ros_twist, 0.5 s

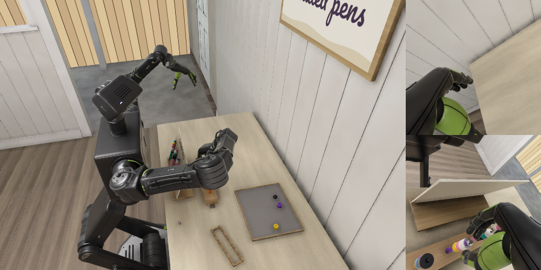R 361 -13 156, -1 -3 -100, -66 75 -1, 25, tips 15 27 124, 24 67 125, 6 67 125, -10 42 60, -21 40 55. L 339 432 347, 0 0 -100, -99 -10 0, 96, tips 15 12 123, 21 -106 124, 4 -106 125, -13 -107 122, -28 -104 102. Base. Camera 205 -893 1035, 13 78 -62, 98 -20 -5

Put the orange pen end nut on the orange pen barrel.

right_twist: {linear: {x: 0.000, y: 0.000, z: 0.141}, angular: {x: 0.00, y: 0.00, z: 0.00}}
right_gripper: {position: 0.025}
right_thumb: {thumb_x: 0.000, thumb_y: 0.000, thumb_z: 0.000}
right_index: {index_x: 0.000, index_y: 0.000, index_z: 0.000}
right_middle: {middle_x: 0.000, middle_y: 0.000, middle_z: 0.000}
right_ring: {ring_x: 0.000, ring_y: -0.001, ring_z: 0.007}
right_little: {little_x: 0.000, little_y: -0.002, little_z: 0.004}
left_twist: {linear: {x: 0.000, y: 0.000, z: 0.000}, angular: {x: 0.00, y: 0.00, z: 0.00}}
left_gripper: {position: 0.096}
left_thumb: {thumb_x: 0.000, thumb_y: 0.000, thumb_z: 0.000}
left_index: {index_x: 0.000, index_y: 0.000, index_z: 0.000}
left_middle: {middle_x: 0.000, middle_y: 0.000, middle_z: 0.000}
left_ring: {ring_x: 0.000, ring_y: 0.000, ring_z: 0.000}
left_little: {little_x: 0.000, little_y: 0.000, little_z: 0.000}
cmd_vel: {linear: {x: 0.000, y: 0.000}, angular: {z: 0.000}}
